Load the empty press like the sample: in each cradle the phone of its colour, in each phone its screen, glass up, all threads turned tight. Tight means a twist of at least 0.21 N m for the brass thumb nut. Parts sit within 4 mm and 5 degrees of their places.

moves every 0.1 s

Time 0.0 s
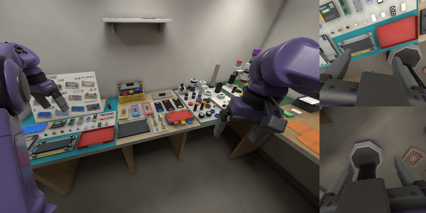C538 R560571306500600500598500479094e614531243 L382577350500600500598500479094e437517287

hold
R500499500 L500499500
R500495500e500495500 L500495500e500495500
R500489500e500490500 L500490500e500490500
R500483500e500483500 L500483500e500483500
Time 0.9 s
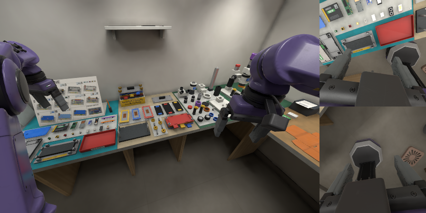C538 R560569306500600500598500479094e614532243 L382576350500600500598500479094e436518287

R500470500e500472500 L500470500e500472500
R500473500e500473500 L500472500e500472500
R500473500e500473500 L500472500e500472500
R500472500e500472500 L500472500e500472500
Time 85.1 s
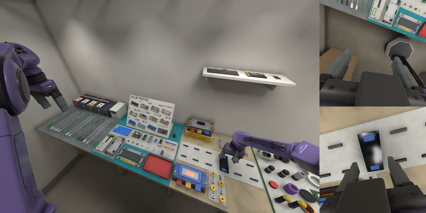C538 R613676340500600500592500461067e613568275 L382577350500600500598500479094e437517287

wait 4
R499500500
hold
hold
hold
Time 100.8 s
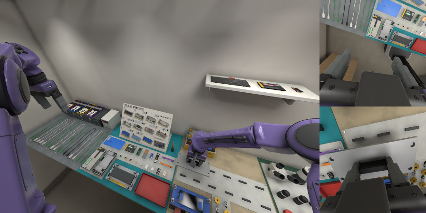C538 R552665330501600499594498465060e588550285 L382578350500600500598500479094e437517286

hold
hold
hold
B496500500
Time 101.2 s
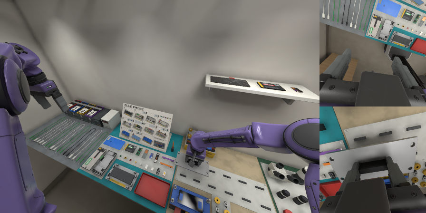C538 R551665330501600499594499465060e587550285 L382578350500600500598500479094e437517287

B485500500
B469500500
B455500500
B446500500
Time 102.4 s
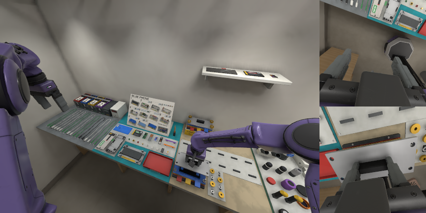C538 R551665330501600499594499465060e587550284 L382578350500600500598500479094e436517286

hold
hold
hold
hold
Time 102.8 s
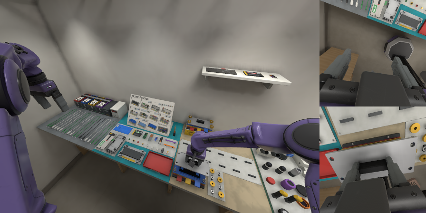C538 R551665331501600500594499465060e587550286 L382577350500600500598500479094e437517287

hold
hold
hold
hold
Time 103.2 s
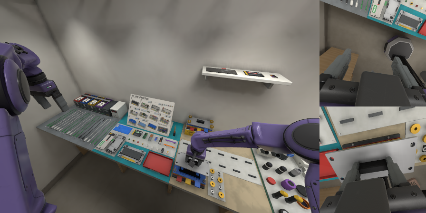C538 R551665330501600499594499465060e587550285 L382578350500600500598500479094e437517286

R499500497
R498502495
R497505492
R496507489
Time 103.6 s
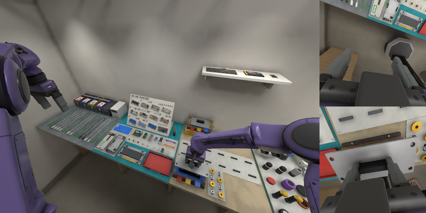C538 R550666329501600499594499465060e587550285 L382578350500600500598500479094e437517286

R496507488501499500500
R496506490
hold
R499501497
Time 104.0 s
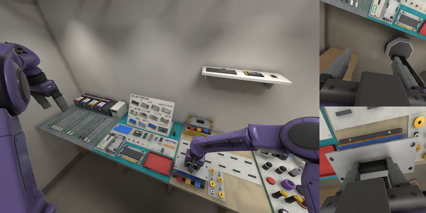C538 R549669326501600500594499466060e585549286 L382578350500600500598500479094e437517287

R499502499
R500505499
R500508499
R500509499
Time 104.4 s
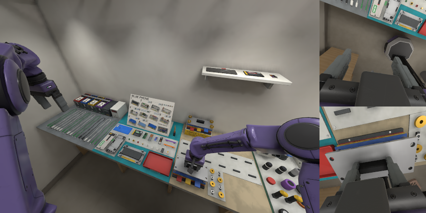C538 R549671326501600500594499466060e585550286 L382578350500600500598500479094e437517287

R500506500
hold
hold
hold
R500504499
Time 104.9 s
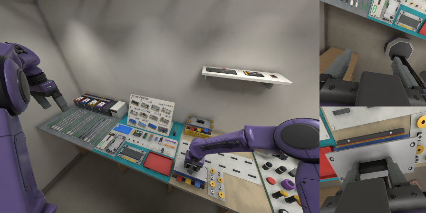C538 R549672326501600500594499466060e584552287 L382578350500600500598500479094e437517287

R500508499
R500512499
R500512500
R500509500
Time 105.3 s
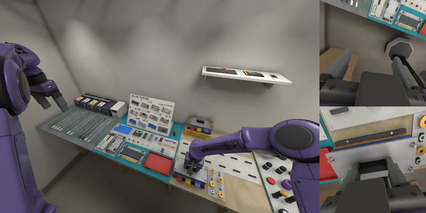C538 R549676326501600500594499466060e583554288 L382578350500600500598500479094e437517287

R500506500500500500514
Re502504501
hold
hold
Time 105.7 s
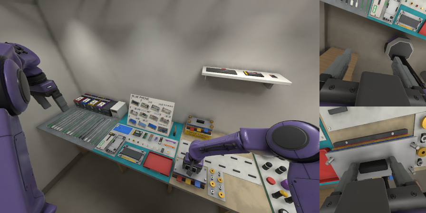C538 R549677326501600500594499466074e583555289 L382578350500600500598500479094e437517287

hold
hold
R500493500
R500486499
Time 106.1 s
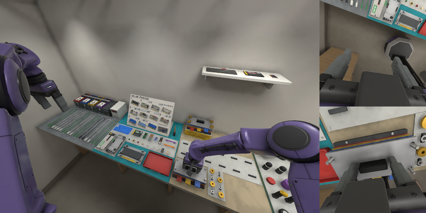C538 R549676326501600500594499466074e583555289 L382578350500600500598500479094e437517287

R503476498
R509471495
R523475489e522480482
R538485483e531484479
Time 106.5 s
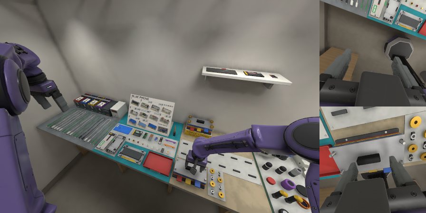C538 R552669325501600500594499466074e587549285 L382578350500600500598500479094e437517287

R551495476e538489476
R558501473500500500460
R561503471500500501460
R561504471499500501468e541497468
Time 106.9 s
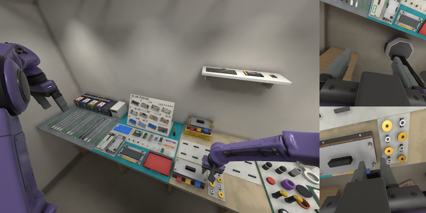C538 R572668316500600501594500466033e599545277 L382578350500600500598500479094e436517287

R558504471e539500467
R553504474e535501468
R542502480e526501474
R529502486e518501482
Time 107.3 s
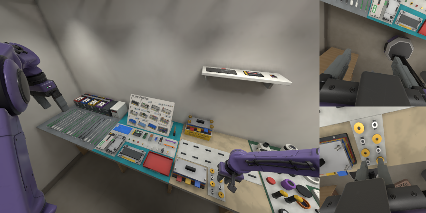C538 R588669308500600500594500466024e611545266 L382577350500600500598500479094e436517287

R516501492
hold
R503500499
hold
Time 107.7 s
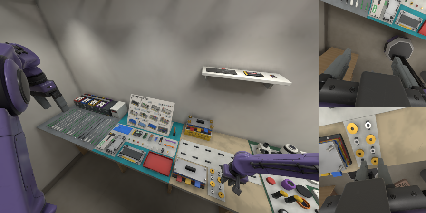C538 R591669306500600500594500466024e614546263 L382578350500600500598500479094e437517287

hold
hold
R500503500
R499508500
R499517500
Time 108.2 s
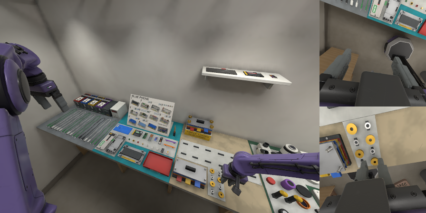C538 R591670306500600500594500466024e613546264 L382578350500600500598500479094e437517287

R500526500
R501532500e496520518
R500535499e495523519
R500535500501500500500e495524518
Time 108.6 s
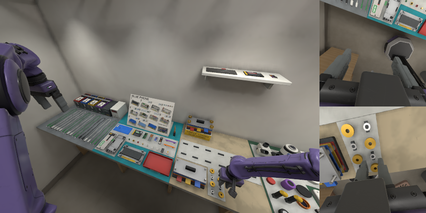C538 R591681306500600499594500466024e612552270 L382578350500600500598500479094e437517287

R500533500
R500527500
R500519500
R500511499
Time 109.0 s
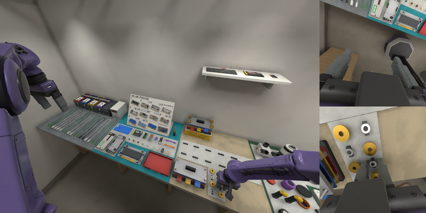C538 R591689306500600500594500466024e610558275 L382578350500600500598500479094e437517287

hold
hold
hold
R500500500
R500500500500500500489
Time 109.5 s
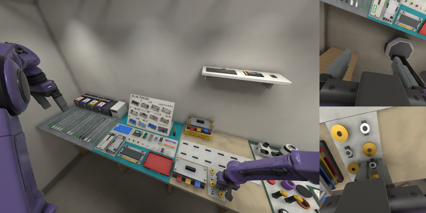C538 R591690306500600500594500466024e610559275 L382578350500600500598500479094e437517287

hold
hold
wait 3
R500494500
R500487500
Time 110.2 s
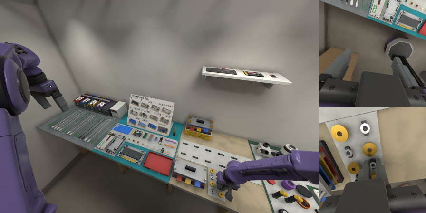C538 R591690306500600500594500466015e610559275 L382578350500600500598500479094e437517287

R500473500
R500461500e509473478
R495452501e507468475
R487451503e502469478
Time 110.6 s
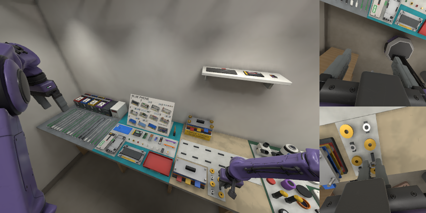C538 R591679306500600501594500466015e612551270 L382578350500600500598500479094e437517287

R470462506e488475495
R456477509e477483511
R447490510e468490523
R447497510e466495526
